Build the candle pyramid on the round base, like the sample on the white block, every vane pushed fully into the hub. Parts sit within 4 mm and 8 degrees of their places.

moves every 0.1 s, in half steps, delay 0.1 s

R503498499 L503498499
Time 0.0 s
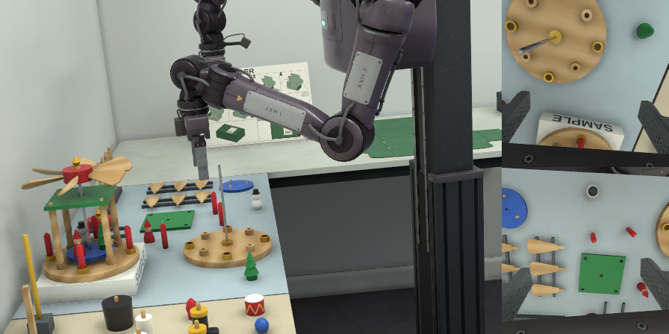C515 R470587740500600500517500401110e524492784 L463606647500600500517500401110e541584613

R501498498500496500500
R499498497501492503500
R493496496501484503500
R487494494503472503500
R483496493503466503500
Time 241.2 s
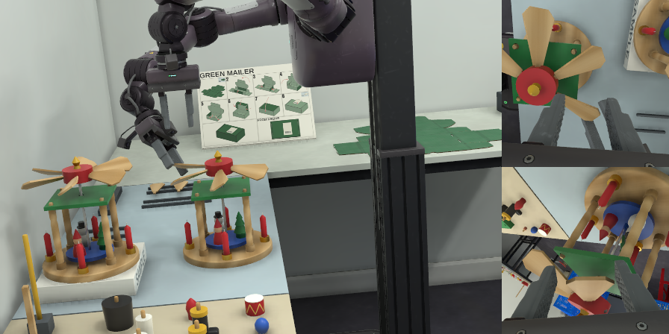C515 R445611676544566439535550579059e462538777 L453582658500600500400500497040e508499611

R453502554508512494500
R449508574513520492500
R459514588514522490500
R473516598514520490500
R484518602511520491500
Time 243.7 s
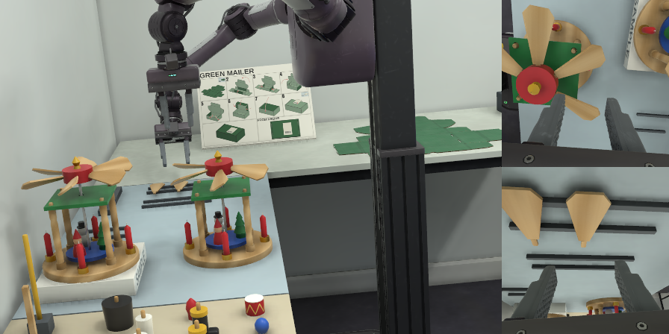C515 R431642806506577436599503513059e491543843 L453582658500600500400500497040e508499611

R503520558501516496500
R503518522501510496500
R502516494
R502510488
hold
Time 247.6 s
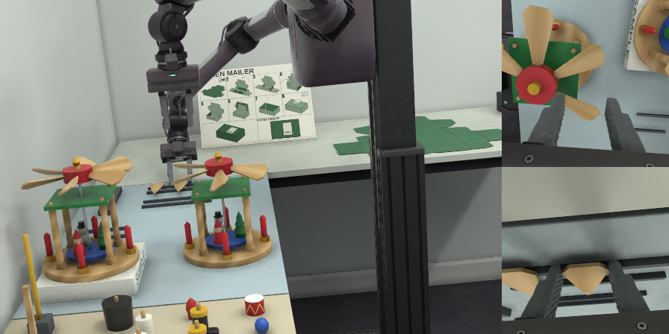C515 R431657807502577436600500503047e490552839 L453582658500600500400500497040e508499611

R504462493501500504500
R513444473499502510500
R521432448498502514500
R530432428498500514500
R536440415498500514500e541474530
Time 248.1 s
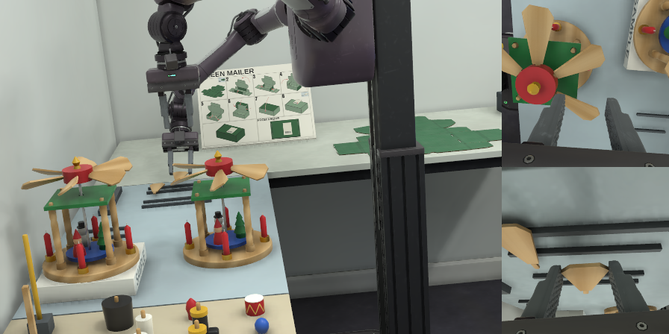C515 R434644799495576435600508502046e502544850 L453582658500600500400500497040e508499611

R538450407498500512500
R538454403497500510500
R541458404497500510500
R541458406498500512500
R541458406498500512500
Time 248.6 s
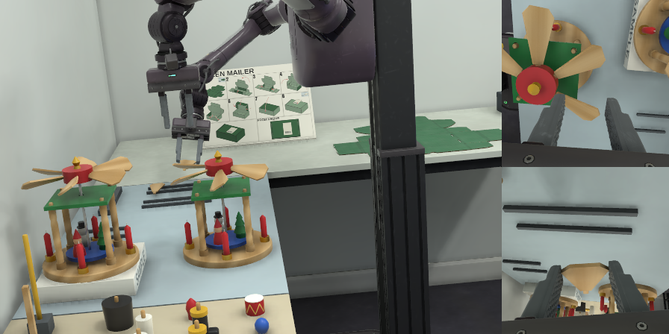C515 R444631773487574434598519502046e510541854 L453582658500600500400500497040e508499611

R543460407498498512500
R543462407498498512500
R541462404498500512500
R543462405500500513500e466510483
R543464405500498513500
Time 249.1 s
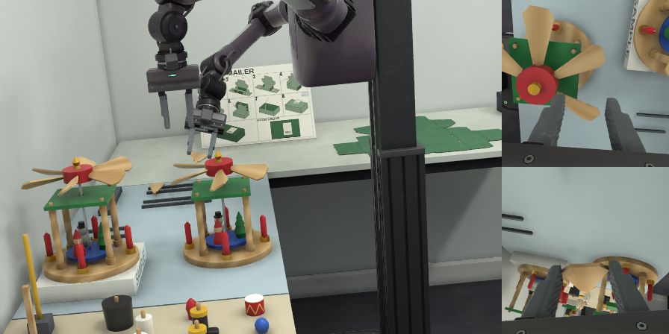C515 R455620746478571434595531502046e506543852 L453582658500600500400500497040e508499611

R541464406500498513500
R543466405500498513500
R541468404500498513500
R538470403500500515500
R530476407501500515500e430536425
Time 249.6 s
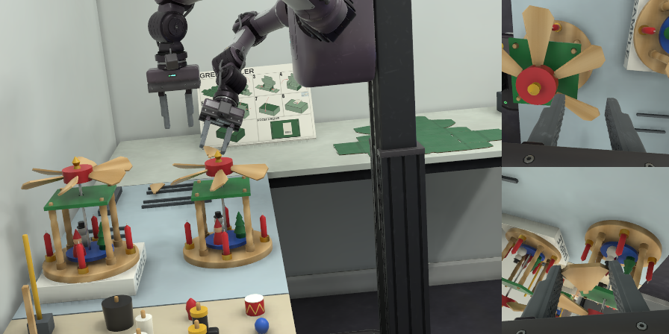C515 R466611719471569433591542503046e490552839 L453582658500600500400500497040e508499611

R524484413501498515500e434530418
R514492435
R507496460499500504500
R501498484
hold
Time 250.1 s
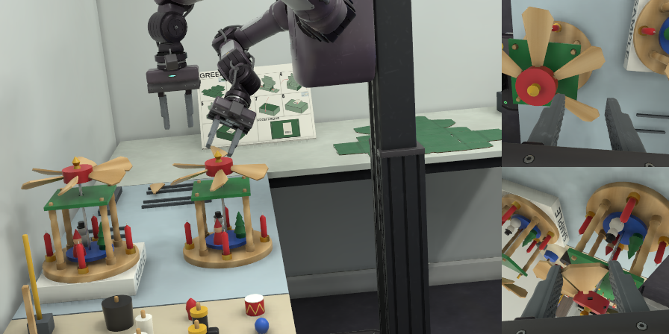C515 R470608701465566434587550504046e479558824 L453582657500600500400500497040e508499611

hold
hold
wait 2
R501500503
hold
R503500505
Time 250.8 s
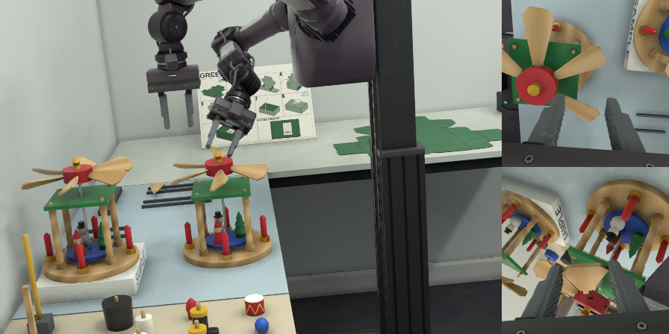C515 R470608701465566434587550504046e479558825 L453582658500600500400500497040e508499611

hold
hold
hold
R503496490504496499500
R504494480507494498500
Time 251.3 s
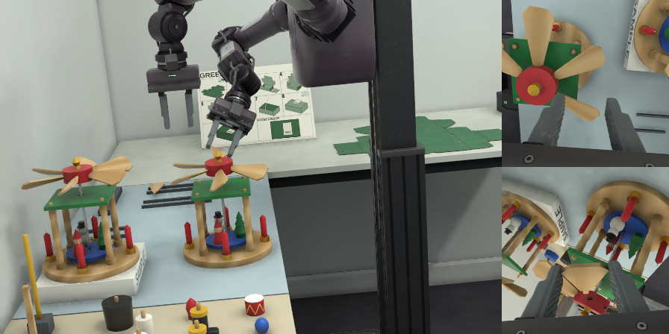C515 R470608700466567434587550506046e478558823 L453582658500600500400500497040e508499611

R503494478508494496500
R503494478506494496500
R503496484
R504496489
R503498490
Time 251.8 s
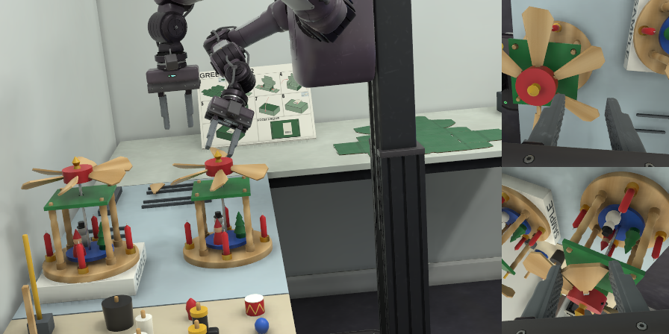C515 R471607695470570436588547511046e474557816 L453582657500600500400500497040e508499611

R503500490
R503500490
R503498490
R502498494
hold
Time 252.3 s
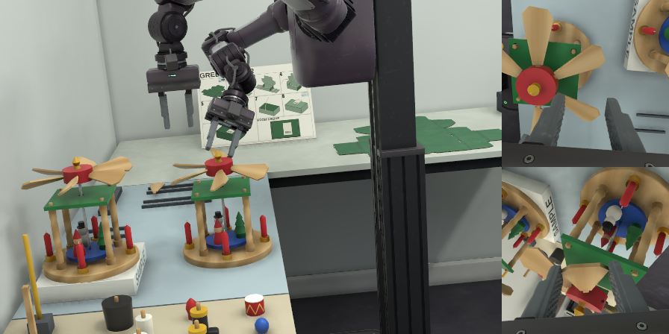C515 R471607692470570436588547511046e472558812 L453582657500600500400500497040e508499611

hold
hold
hold
R503500497
R503500490
R503498490
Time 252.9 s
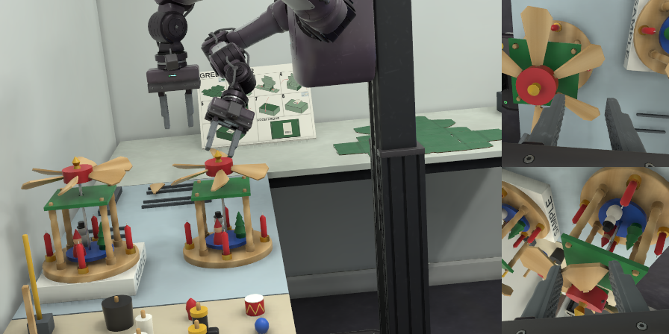C515 R471608691470570435588547511046e472559811 L453582658500600500400500497040e508499611

R502498494
R501498496
R503498499500500500524
hold
hold
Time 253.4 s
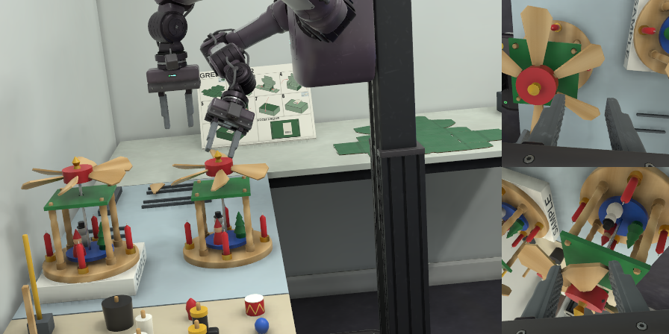C515 R471608690470571436588547511046e472559810 L453582658500600500400500497040e508499611

hold
hold
hold
hold
R499506502497502503500
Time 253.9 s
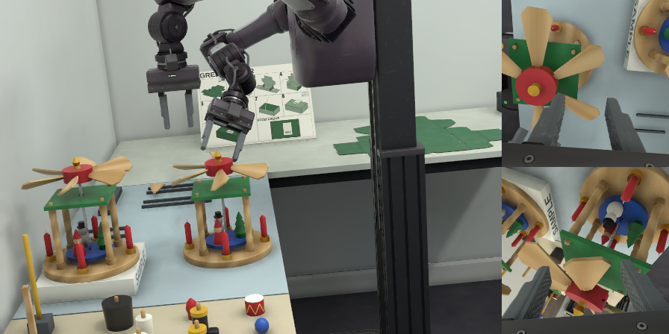C515 R471608689470571436588547511070e472559809 L453582657500600500400500497040e508499611

R497512501494504504500
R496514501495504503500
R491512501495500503488
R487508500495490503500
R484502499497482501500
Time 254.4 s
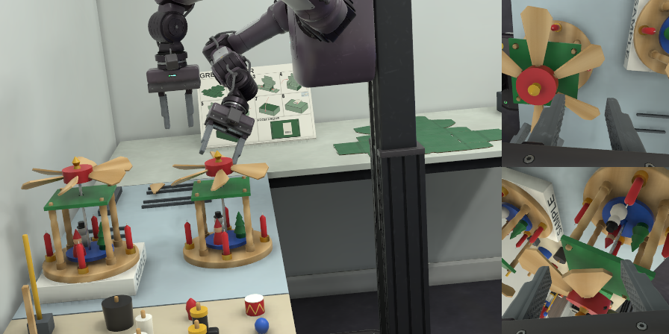C515 R469611689468567433586550509070e474560813 L453582658500600500400500497040e508499611

R480500498498474499500e493474510
R475500494500468500500
R473500491500466500500
R476498490500466500500
R476496490500466500500
